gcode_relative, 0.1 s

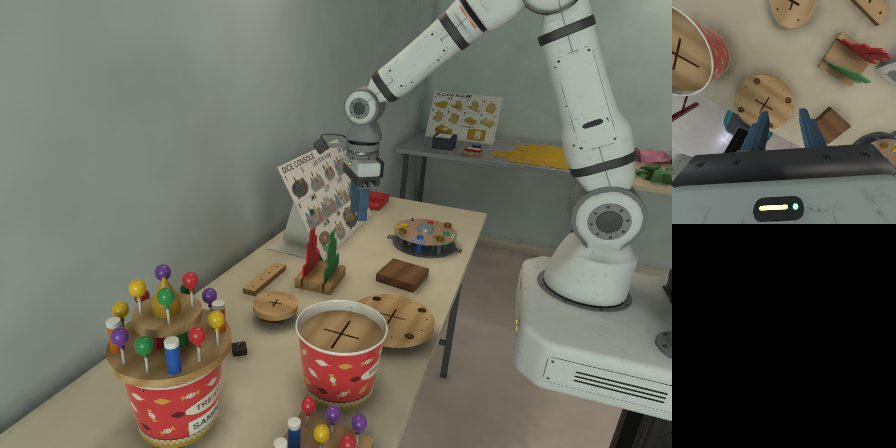R 519 0 272, 0 -1 -100, 57 -82 1, 38. Base. Camera 243 921 642, 31 -87 -39, -94 -35 4

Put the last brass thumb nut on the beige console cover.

G91 G1 X-0.1 Y-0.5 Z0.5
M100 (base) -8.1 2.3 -2.8
